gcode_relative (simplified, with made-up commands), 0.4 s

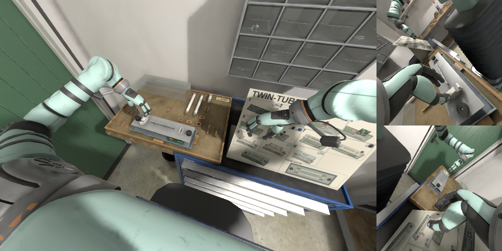R 358 -124 1145, 0 0 -100, 10 100 0, 32, tips 12 17 104, 20 62 105, 5 62 105. L 367 338 1088, 0 0 -100, -1 100 0, 27, tips 13 -19 105, 20 -59 105, 5 -59 105. Base. Head 18 52. Camera 74 24 1498, 57 19 -80, 31 -95 -1

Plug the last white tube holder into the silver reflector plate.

T1 G91 G1 X0.5 Y0.0 Z-0.2 A0.0 B0.0 C0.0 S32.7
T2 G91 G1 X0.7 Y0.7 Z0.0 A0.0 B0.0 C0.0 S26.7
